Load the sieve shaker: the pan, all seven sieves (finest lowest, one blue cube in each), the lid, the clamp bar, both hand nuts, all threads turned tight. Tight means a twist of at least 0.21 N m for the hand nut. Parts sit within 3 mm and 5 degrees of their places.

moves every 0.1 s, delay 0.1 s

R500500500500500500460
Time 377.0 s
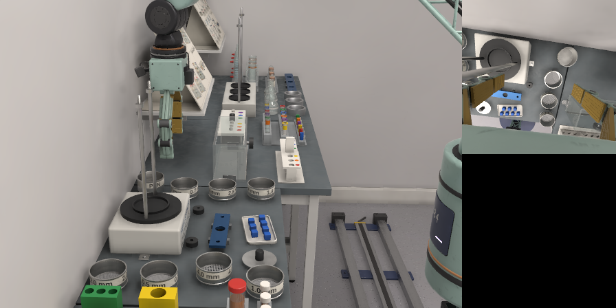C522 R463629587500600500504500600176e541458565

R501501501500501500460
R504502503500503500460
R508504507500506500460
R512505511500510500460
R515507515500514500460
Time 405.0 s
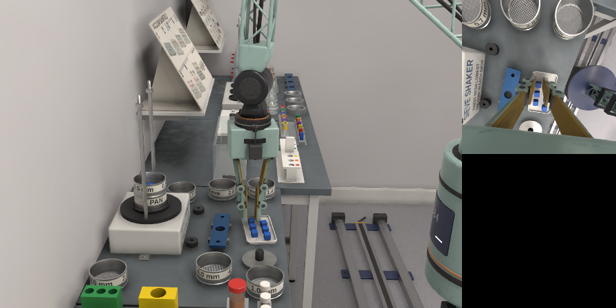C522 R516666562500600500600500510021e533464559

hold
hold
R500500500500500500490
hold
hold
hold
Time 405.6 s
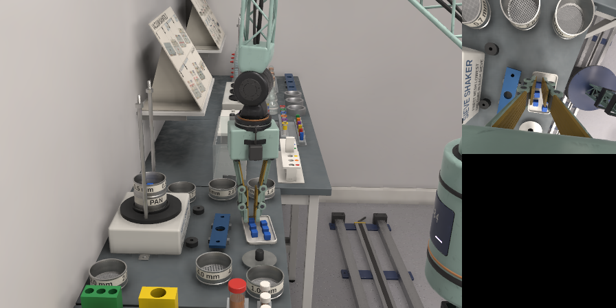C522 R515666562500600500600500510015e533465559

hold
R500500500500500500494
hold
R500499500
R500495500
R500490500
R499485501500501500500
R496480503500502499500
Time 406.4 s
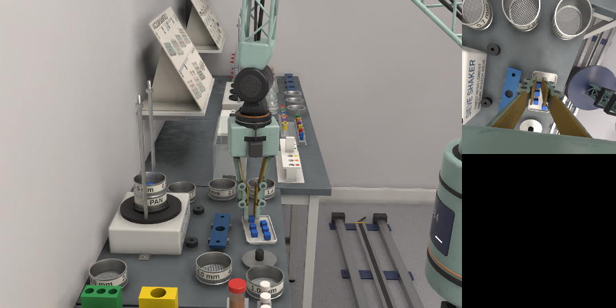C522 R515663562500600500600500510015e534463559

R491481509500504499500
R483487516500507499500
R475494524500511500500
R469496530500514500500
R465494534500516501500
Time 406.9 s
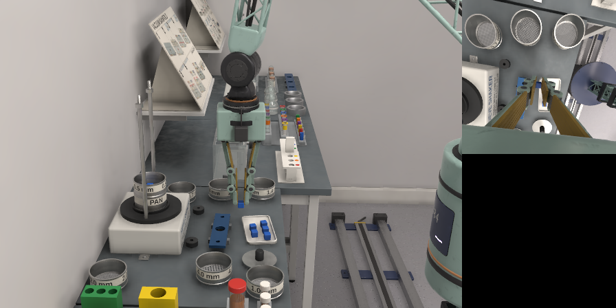C522 R507656570501600499600499496015e539458561

R462494536501517501500
R461494536502517501500
R461494536502517501500
R462494536502517502500
R462495537501516502500
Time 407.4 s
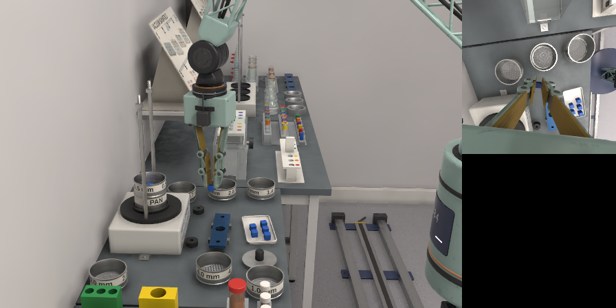C522 R488653589502600499594498466015e538463571

R464498534501513502500
R468503531501509501500
R474505524502505502500
R483505516502503502500
R491503509
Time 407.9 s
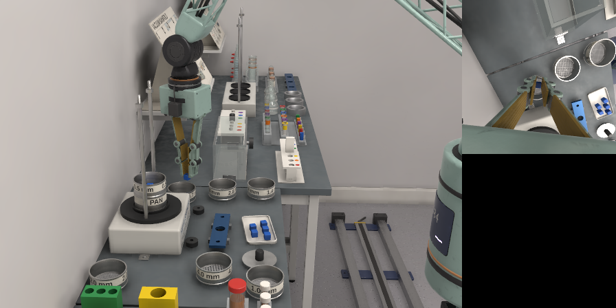C522 R472653604502600499586498450015e534471580

hold
hold
hold
hold
R499500499500498500500
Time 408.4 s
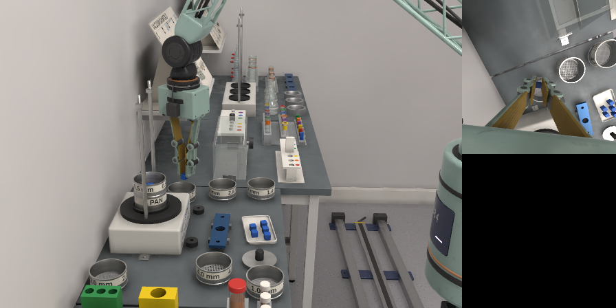C522 R470654606500600500586500449015e533472581

R499499497500496500500
R499498495500492500500
R498497493500488500500
R497498491500485500500
R496500489500484500500
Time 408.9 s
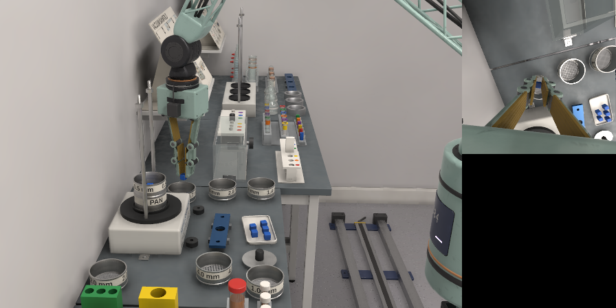C522 R469653604500600500592500461015e533472580

R497501489500484500500
R497502491500486500500
R498502494499490500500
R498502496499494500500
hold
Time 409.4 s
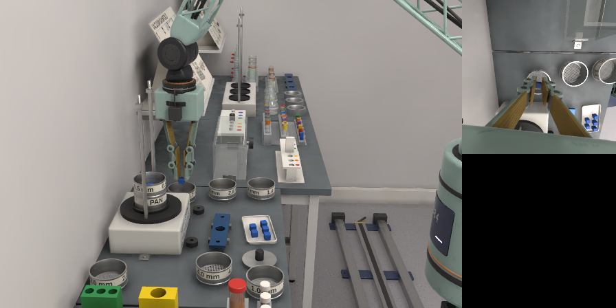C522 R468654599500600500599500484015e532472576

hold
hold
R500506500500499500500
R500513500
R500521500
R501524500
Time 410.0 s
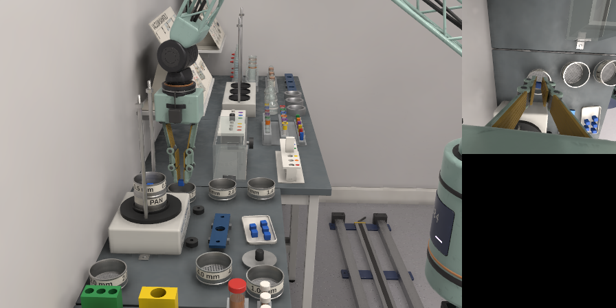C522 R468656599500600500599500487015e530474577

R501521500
R500513500
R500505500
hold
R500500500
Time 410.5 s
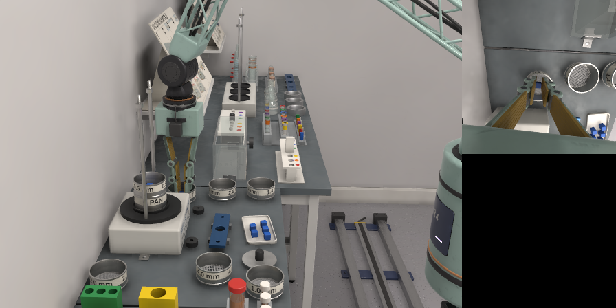C522 R468665599500600500599500487015e527480578

hold
R500500500500500500510
R500500500500500500506
hold
hold
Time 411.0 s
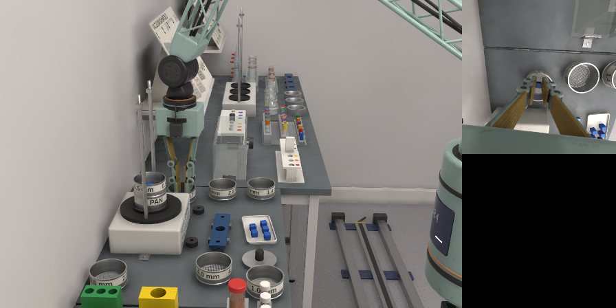C522 R468665599500600500599500487021e527480578

hold
R500499500
R500498500
R500493500
R501487500
R503482499
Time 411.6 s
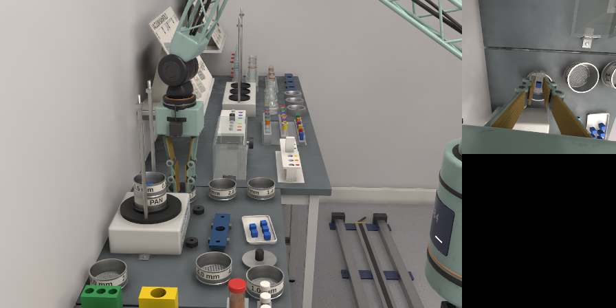C522 R468664599500600500599500487021e527479578

R506481498
R514487494
R522495491
R520507492
R512513495
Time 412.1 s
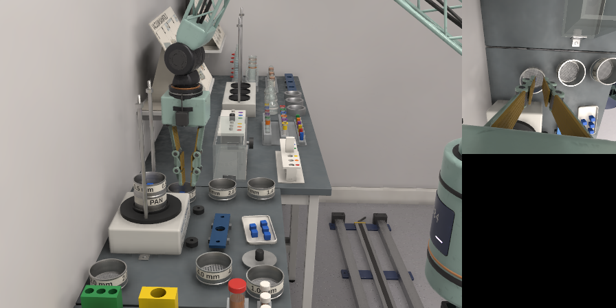C522 R473657596499600500599501487021e532471576

R505516498
R501514499
R500509500
hold
hold
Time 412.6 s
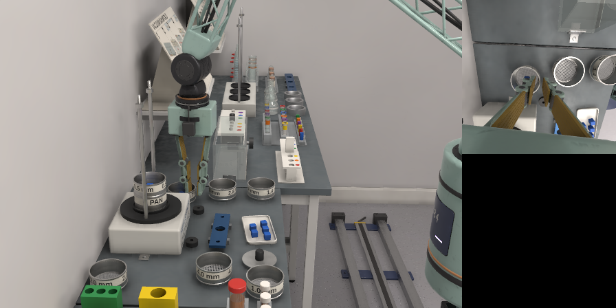C522 R477663595500600500599500487021e530475577

hold
R500500500500500500479
hold
hold
hold
hold
